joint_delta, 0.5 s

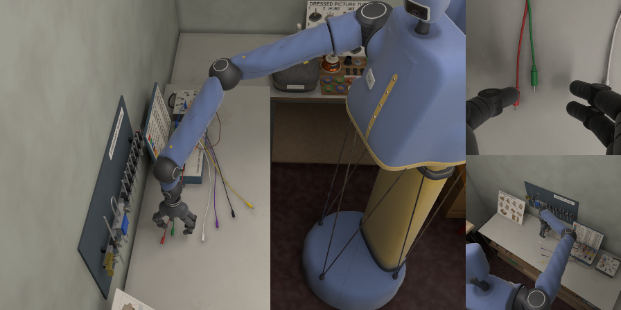R joints 76 8 -96 59 -74 -11 -20, 909 33 863, 6 -1 -100, -94 35 -6, 64, tips 0 -43 171, 15 43 173, -15 43 173. Torso joints 867. Base. Camera 898 1048 2503, -14 -62 -77, -97 24 -2

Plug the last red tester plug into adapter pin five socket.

R510490462464497592452506t500496504i500502504m500503504 T494 B500500500
